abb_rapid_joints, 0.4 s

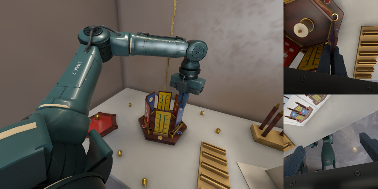R joints 116 61 -91 124 -67 100 -115, 341 -230 178, 0 0 -100, 0 -100 0, 110. L joints 129 39 -120 94 119 -85 47, 474 210 175, 0 0 -100, 3 -100 0, 4. Torso joints 257. Base. Head 45 29. Camera 94 64 431, 62 62 -49, 71 -71 0
T_ROB_R: MoveAbsJ [116.0,60.6,-91.5,124.2,-67.2,100.4,-114.5], vmax, fine, tool0;
T_ROB_R: g_MoveTo 110.0;
T_ROB_L: MoveAbsJ [128.6,39.2,-120.4,94.1,118.8,-85.1,47.4], vmax, fine, tool0;
T_ROB_L: g_MoveTo 4.4;
Set_torso [257.0];
Set_base [0.0,0.0,0.0];
Set_head [44.9,29.2];

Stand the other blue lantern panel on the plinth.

T_ROB_R: MoveAbsJ [116.0,60.5,-91.5,124.2,-67.2,100.4,-114.5], vmax, fine, tool0;
T_ROB_L: MoveAbsJ [129.0,33.0,-121.9,96.3,115.1,-86.0,53.8], vmax, fine, tool0;
T_ROB_L: g_MoveTo 0.4;
Set_base [-0.1,0.0,0.0];
